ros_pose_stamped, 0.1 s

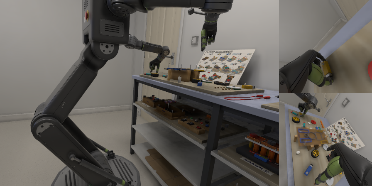R 530 -189 1046, -1 0 -100, 72 69 0, 72, tips 15 -12 123, 15 105 124, 6 43 74, -10 40 66, -21 38 60. L 568 353 857, -21 -1 -98, 6 -100 0, 41, tips 15 -8 124, 14 -83 126, 7 -45 63, -10 -43 56, -22 -42 51. Base. Camera -198 -823 957, 47 86 -20, 88 -46 6
right_pose: {position: {x: 0.5299, y: -0.1889, z: 1.0459}, orientation: {x: -0.391, y: -0.920, z: 0.002, w: 0.002}}
right_gripper: {position: 0.0716}
right_thumb: {thumb_x: 0.0151, thumb_y: -0.0123, thumb_z: 0.1230}
right_index: {index_x: 0.0149, index_y: 0.1054, index_z: 0.1236}
right_middle: {middle_x: 0.0061, middle_y: 0.0433, middle_z: 0.0744}
right_ring: {ring_x: -0.0100, ring_y: 0.0399, ring_z: 0.0661}
right_little: {little_x: -0.0212, little_y: 0.0385, little_z: 0.0603}
left_pose: {position: {x: 0.5675, y: 0.3534, z: 0.8568}, orientation: {x: 0.994, y: 0.029, z: -0.104, w: 0.002}}
left_gripper: {position: 0.0409}
left_thumb: {thumb_x: 0.0152, thumb_y: -0.0078, thumb_z: 0.1244}
left_index: {index_x: 0.0144, index_y: -0.0828, index_z: 0.1256}
left_middle: {middle_x: 0.0067, middle_y: -0.0446, middle_z: 0.0627}
left_ring: {ring_x: -0.0101, ring_y: -0.0434, ring_z: 0.0557}
left_little: {little_x: -0.0218, little_y: -0.0417, little_z: 0.0513}
base: {forward: 0.0000, left: 0.0000, turn_left: 0.000}

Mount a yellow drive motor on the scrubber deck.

right_pose: {position: {x: 0.5297, y: -0.1888, z: 1.0460}, orientation: {x: -0.391, y: -0.920, z: 0.001, w: 0.002}}
right_thumb: {thumb_x: 0.0149, thumb_y: -0.0120, thumb_z: 0.1231}
right_index: {index_x: 0.0148, index_y: 0.1057, index_z: 0.1242}
right_middle: {middle_x: 0.0061, middle_y: 0.0433, middle_z: 0.0743}
right_ring: {ring_x: -0.0101, ring_y: 0.0400, ring_z: 0.0659}
right_little: {little_x: -0.0206, little_y: 0.0385, little_z: 0.0607}
left_pose: {position: {x: 0.5675, y: 0.3534, z: 0.8596}, orientation: {x: 0.994, y: 0.029, z: -0.104, w: 0.002}}
left_gripper: {position: 0.0258}
left_thumb: {thumb_x: 0.0160, thumb_y: -0.0264, thumb_z: 0.1225}
left_index: {index_x: 0.0160, index_y: -0.0650, index_z: 0.1236}
left_middle: {middle_x: 0.0067, middle_y: -0.0446, middle_z: 0.0626}
left_ring: {ring_x: -0.0102, ring_y: -0.0437, ring_z: 0.0555}
left_little: {little_x: -0.0214, little_y: -0.0416, little_z: 0.0514}
base: {forward: 0.0002, left: 0.0000, turn_left: 0.000}
